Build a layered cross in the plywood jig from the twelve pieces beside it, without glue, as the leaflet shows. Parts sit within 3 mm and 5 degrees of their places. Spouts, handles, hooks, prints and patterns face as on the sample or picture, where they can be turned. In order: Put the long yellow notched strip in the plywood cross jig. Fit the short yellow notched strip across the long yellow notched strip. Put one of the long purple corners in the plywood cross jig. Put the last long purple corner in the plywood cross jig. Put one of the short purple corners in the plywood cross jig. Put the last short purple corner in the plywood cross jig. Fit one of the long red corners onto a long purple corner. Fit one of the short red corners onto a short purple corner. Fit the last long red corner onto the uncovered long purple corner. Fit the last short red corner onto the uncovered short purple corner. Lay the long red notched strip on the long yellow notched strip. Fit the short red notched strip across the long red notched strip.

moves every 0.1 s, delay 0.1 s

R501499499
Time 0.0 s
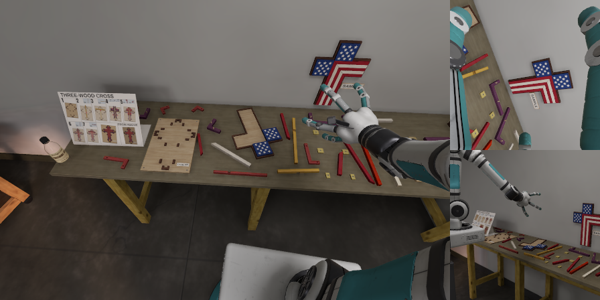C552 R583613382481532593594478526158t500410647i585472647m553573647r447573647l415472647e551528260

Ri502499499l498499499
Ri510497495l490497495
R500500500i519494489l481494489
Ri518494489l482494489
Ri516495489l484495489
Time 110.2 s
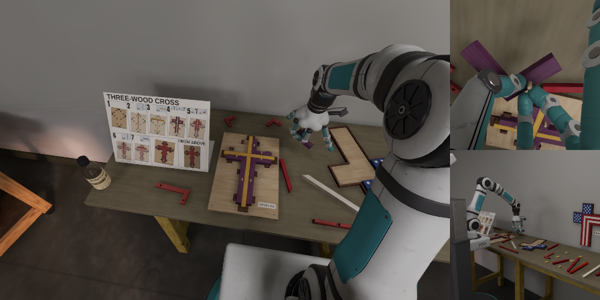C552 R568647387501599511416507446008t500488646i596468642m506509646r493510645l408470644e555533291

R489492501512529505500
R489495501513529506500
R488496500513528507500
R488497500513527509500
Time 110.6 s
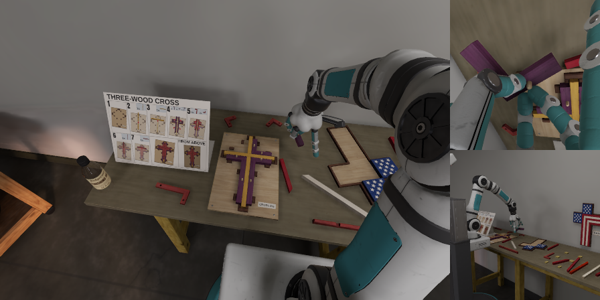C552 R563644388502596528401506487008t500488646i596469642m506509646r493510645l411471645e553531283

R489498501512527511500
R489499500511527512500
R489500500511527513500
R488500500510526515500
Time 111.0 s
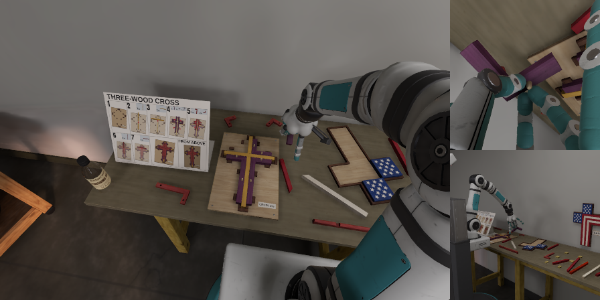C552 R557644389502590544405489527008t500488646i596469642m506509646r493510645l411471645e552529277

R488499501509526516500
R488499501508526517500
R488499500506525518500
R488499500504525519500
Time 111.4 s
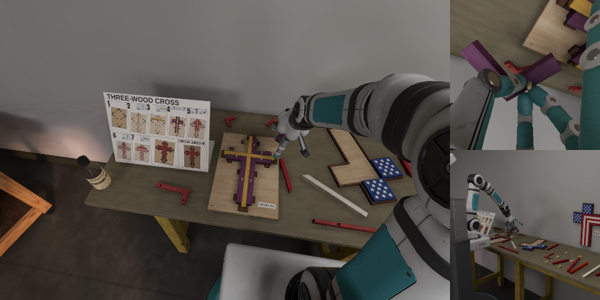C552 R552644390500584555428462558008t500488646i597469642m506509646r493510645l411471645e551529275

R488499500503525519500
R487499500501525519500
R487499501499525520500
R488499501496525519500
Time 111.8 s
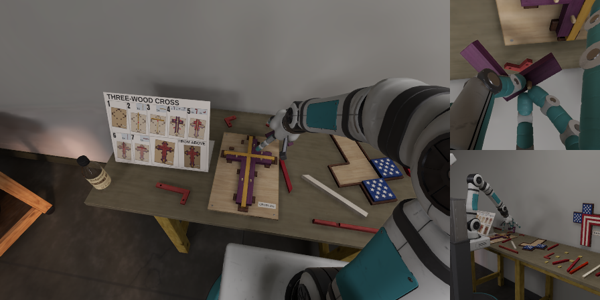C552 R546644390498582557467445577008t500488646i597469642m506509646r493510645l411471645e551529275

R488498501495525518500
R487498500493526518500
R487499500492526517500
R488499500490526515500
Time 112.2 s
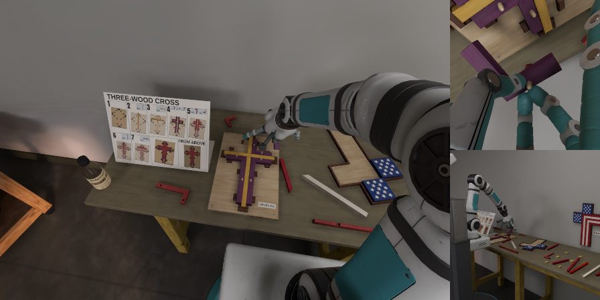C552 R540643391496586551514450586008t500488646i597469642m506509646r493510645l411471645e550529278

R489499500489526514500
R488498500489527513500
R488498500488527512500
R488498500488527510500
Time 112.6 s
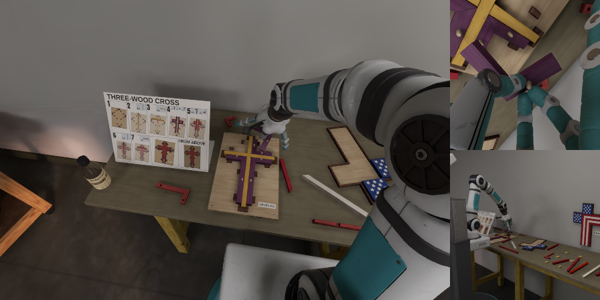C552 R535643391496593538555471578008t500488646i597469642m506509646r493510645l411471645e548531283

R488499500487528508500
R488499500487528507500
R488499500488528506500
R488501500488529504500
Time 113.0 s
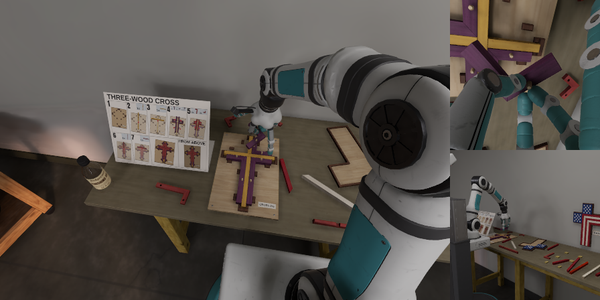C552 R529644391497598520585492552008t500488646i597469642m506509646r493510645l411471645e546533291

R488504499489530503500
R488507499490530501500
R488511499491529501500
R489521499494526500500
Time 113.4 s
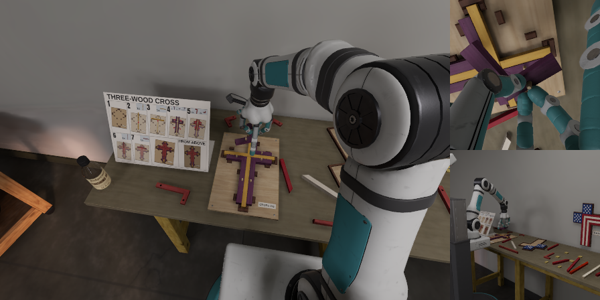C552 R524646390500600505599500511008t500488646i597469642m506509646r493510645l411471645e543537300

R492529498497521500500
R495528498499512500500
R499522499
R501512499
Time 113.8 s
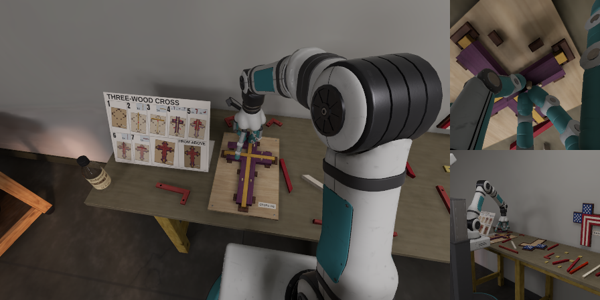C552 R521658390501600500599499485008t500488646i597469642m506509646r493510645l411471645e540541306

hold
hold
hold
R501499499501500504500
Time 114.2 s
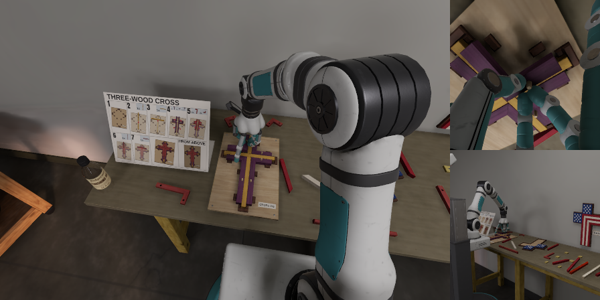C552 R521660390501600500599499485008t500488646i597469642m506509646r493510645l411471645e540541306

R502499500501500506500
R502500500501500505500
R501502499
R501503499
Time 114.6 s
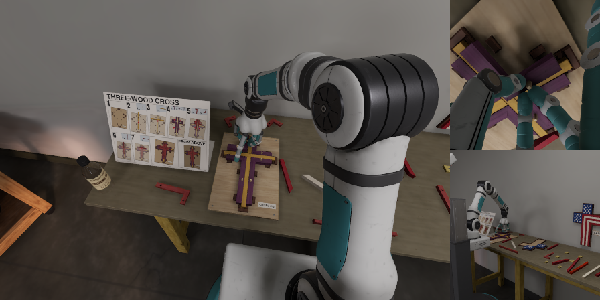C552 R521661390494600501599506485008t500488646i597469642m506509646r493510645l411471645e542541306

R501503499
R501504499
R501504498
R501504498
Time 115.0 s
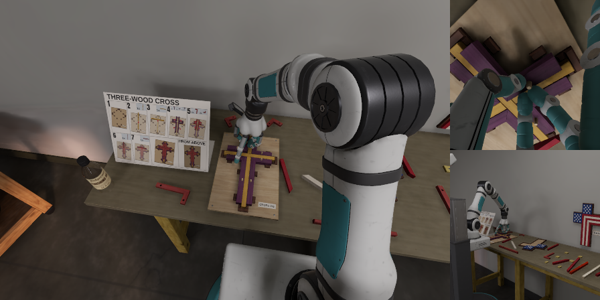C552 R521663390494600501599506485008t500488646i597469642m506509646r493510645l411471645e542542307

R501503498
R501503499
R501502499
R501501499
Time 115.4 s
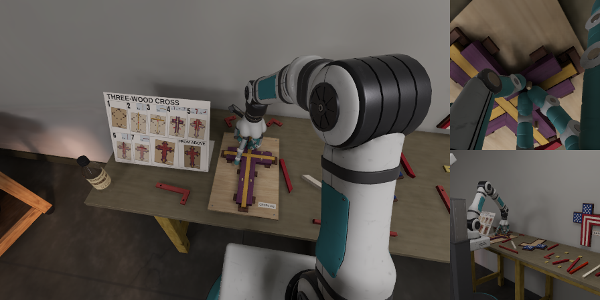C552 R521665390494600501599506485008t500488646i597469642m506509646r493510645l411471645e542542308

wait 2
Rt500511493i504498497m494491494r505493495l498500499
Rt500505496m498496497r502497498l489497494
Rt500498500i510496492m502502500r498502501l481494488
Rt500496501i515495488m504505501r497504502l483494488
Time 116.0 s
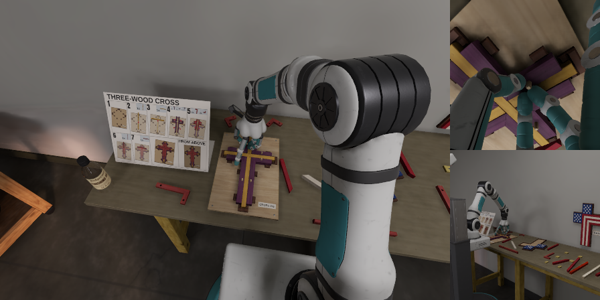C552 R521665390494600501599506485008t500487646i600468640m506509645r493509645l401468640e542542308

Rt500495501m504505501l488496491
Rt500497501m504505502r497504502l492498493
Ri504499496m503504501r497504501
Ri503499497m503504502r497505502
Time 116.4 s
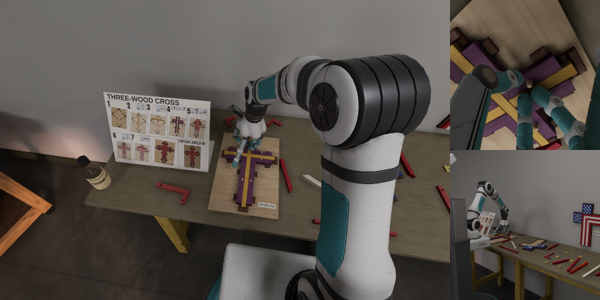C552 R521665390494600501599506485016t500483647i611464631m509513646r491512646l389464631e542542308

Rl497499497
hold
hold
R501491499r498504502
R501479499l498499498
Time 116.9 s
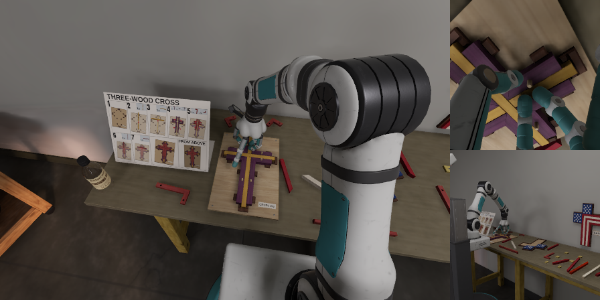C552 R521663389494600501599506485021t500483647i612464630m511515647r489515647l388464630e542542307

R502464498501498500500m500499500r500501500
R505454494503495500500t500499500m500500499r500499499l499499499
R511456486510489500500t500495500m502502499r498502499
R516466477518482500500
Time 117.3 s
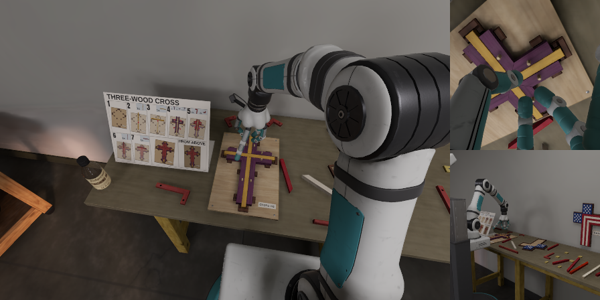C552 R523647387494599508600507494023t500481647i612464630m512516647r489516647l387463629e545535294

R516477473523480500500
R513485473525481498500
R507490474525481496500m500501500
R499492472523480495500
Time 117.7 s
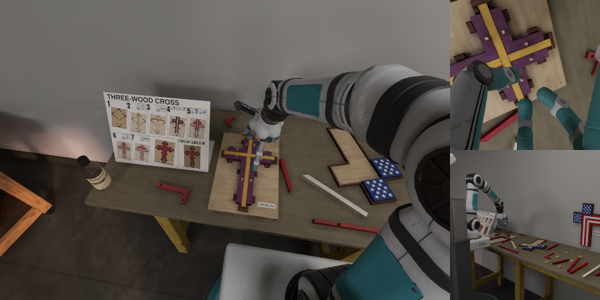C552 R528639377489591541597500526029t500478647i612464630m513518646r487518647l387463629e550528267

R487494469519478494500
R474496468514475492500
R460499471504474491500
R450501474494476491500
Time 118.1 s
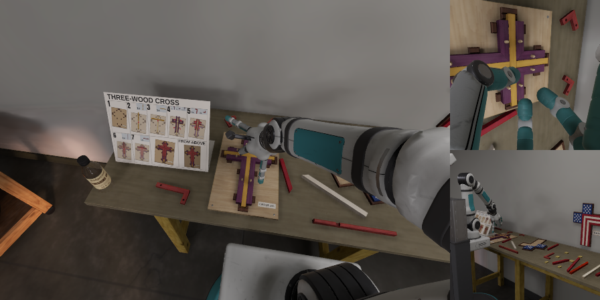C552 R517637365481583553581482556029t500478647i612464630m513518646r487518647l387463629e554528252

R445503479487478491500
R442504482484480490500
R441506484482481489500
R440507485482482489500
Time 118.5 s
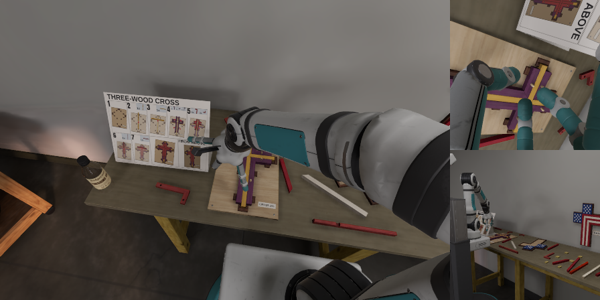C552 R493640355483594529557486581029t500478647i612464630m513518646r487518647l387463629e550528263

R440508486483484489500
R441511486485485489500
R443516487488486490500
R447522487491487492500
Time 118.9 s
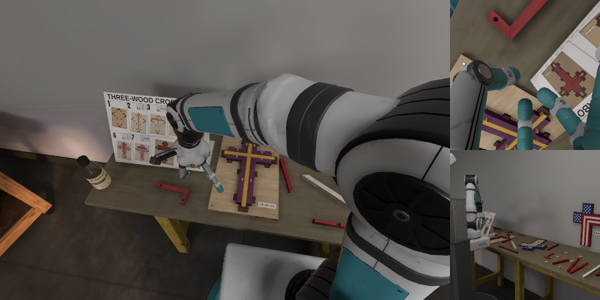C552 R468645348496600505534496594029t500478647i612464630m513518646r487518647l387463629e532532280

R462532490495490495500
R479540494498494499500
R493535498499498501500
R499525499
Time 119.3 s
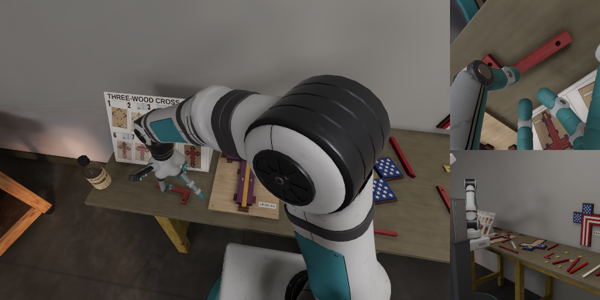C552 R457660345500600500525500597029t500478647i612464630m513518646r487518647l387463629e520539289

R501512499
R501503499
R501499500500500500500
hold
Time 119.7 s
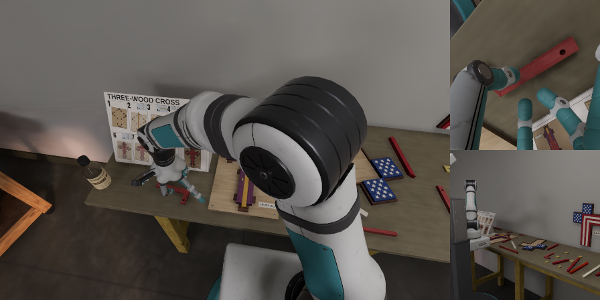C552 R457663345500600500525500597029t500478647i612464630m513518646r487518647l387463629e518540290

hold
R501505499
R501511499
R501513499
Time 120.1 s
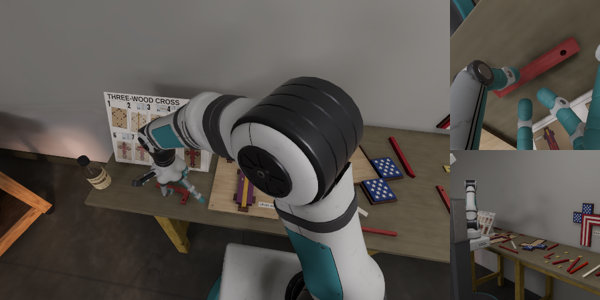C552 R457666345500600500525500597029t500478647i612464630m513518646r487518647l387463629e517541291

R501510499
R501507499
R501504500
hold
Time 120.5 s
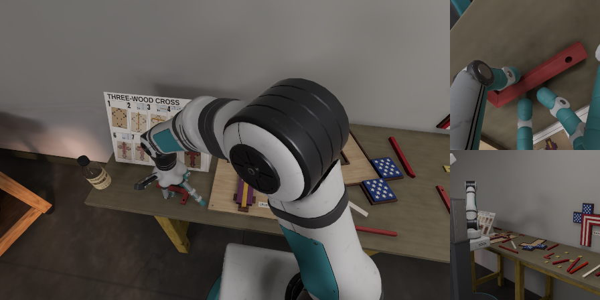C552 R457670345500600500525500597029t500478647i612464630m513518646r487518647l387463629e516542293

hold
Rt500503500i501500499m499499500r501498500
Rt500506500m497496500r503496500
Rr503496500
Rt500506500m497496500r503495500
